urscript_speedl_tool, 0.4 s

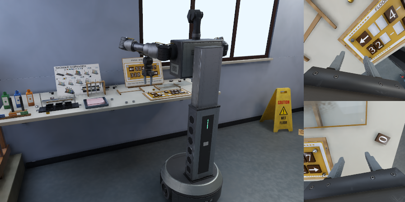R 442 557 2162, 0 100 -1, 85 1 53, 63. L -37 523 1948, 0 100 0, 82 0 -57, 57. Base. Camera 646, 0 34 94, 100 1 0

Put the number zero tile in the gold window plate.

speedl(in_tool([0.054, 0.207, 0.035, -0.01, 0.00, 1.09]), a=5) # right
rq_move(110) # right
speedl(in_tool([0.000, 0.000, 0.000, 0.00, 0.00, 0.00]), a=5) # left
rq_move(124) # left
set_base([0.000, 0.000, 0.000])
